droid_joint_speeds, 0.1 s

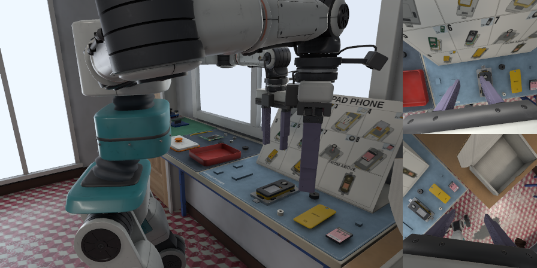R joints 109 74 -102 113 -82 95 -115, 392 -362 975, -1 0 -100, -43 -90 1, 88. L joints 89 12 -91 86 -91 88 -77, 459 -1 910, 1 0 -100, 47 -88 1, 60. Torso joints 355. Base. Camera 171 -805 1187, 7 96 -28, 100 -8 -3

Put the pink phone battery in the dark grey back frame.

[-0.22, -0.58, -0.27, -0.56, -0.07, -0.53, 0.96, 0.51, 0.27, 0.62, 0.20, 0.52, 0.27, 0.28, -0.09, 0.53, -0.004, 0.000, 0.000, 0.00]
